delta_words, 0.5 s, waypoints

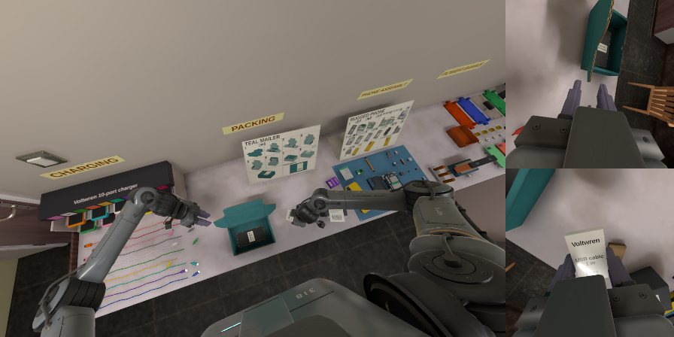R 223 901 80, 0 100 0, 31 0 95, 54. L -208 798 61, 58 79 -19, 26 -39 -88, 30. Base. Head -20 69. Camera 1847, 0 93 36, 100 0 0

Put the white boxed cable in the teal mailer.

R left 60 up 10 near 60 ccw 20 close 3 L left 1 near 1 close 1 B500500500 E497500
